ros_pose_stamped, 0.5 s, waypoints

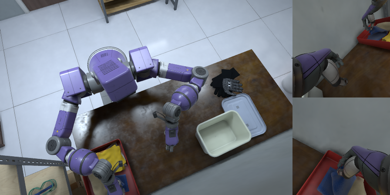R 655 -129 90, 3 9 -100, 100 -1 3, 4, tips 16 39 123, 23 57 125, 6 59 125, -10 44 56. L 518 185 143, 10 -3 -99, -96 25 -11, 44, tips 15 -17 124, 24 -76 125, 7 -76 125, -10 -40 66. Base. Camera 611 31 1200, -33 11 -94, 33 94 0
right_pose: {position: {x: 0.6548, y: -0.1291, z: 0.0905}, orientation: {x: -0.708, y: -0.705, z: -0.042, w: 0.018}}
right_gripper: {position: 0.0043}
right_thumb: {thumb_x: 0.0156, thumb_y: 0.0388, thumb_z: 0.1231}
right_index: {index_x: 0.0230, index_y: 0.0568, index_z: 0.1248}
right_middle: {middle_x: 0.0060, middle_y: 0.0594, middle_z: 0.1250}
right_ring: {ring_x: -0.0101, ring_y: 0.0435, ring_z: 0.0555}
left_pose: {position: {x: 0.5185, y: 0.1854, z: 0.1432}, orientation: {x: -0.610, y: 0.790, z: -0.042, w: 0.032}}
left_gripper: {position: 0.0438}
left_thumb: {thumb_x: 0.0148, thumb_y: -0.0174, thumb_z: 0.1240}
left_index: {index_x: 0.0235, index_y: -0.0760, index_z: 0.1250}
left_middle: {middle_x: 0.0066, middle_y: -0.0763, middle_z: 0.1253}
left_ring: {ring_x: -0.0099, ring_y: -0.0401, ring_z: 0.0661}
base: {forward: 0.0000, left: 0.0000, turn_left: 0.000}

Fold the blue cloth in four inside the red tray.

right_pose: {position: {x: 0.6550, y: -0.1275, z: 0.0828}, orientation: {x: -0.708, y: -0.705, z: -0.042, w: 0.018}}
right_gripper: {position: 0.0000}
right_thumb: {thumb_x: 0.0166, thumb_y: 0.0498, thumb_z: 0.1191}
right_index: {index_x: 0.0221, index_y: 0.0518, index_z: 0.1229}
right_middle: {middle_x: 0.0055, middle_y: 0.0542, middle_z: 0.1229}
right_ring: {ring_x: -0.0101, ring_y: 0.0429, ring_z: 0.0558}
left_gripper: {position: 0.0441}
left_thumb: {thumb_x: 0.0148, thumb_y: -0.0175, thumb_z: 0.1240}
left_index: {index_x: 0.0235, index_y: -0.0762, index_z: 0.1250}
left_middle: {middle_x: 0.0066, middle_y: -0.0764, middle_z: 0.1252}
left_ring: {ring_x: -0.0099, ring_y: -0.0401, ring_z: 0.0662}
base: {forward: -0.0003, left: -0.0001, turn_left: 0.000}
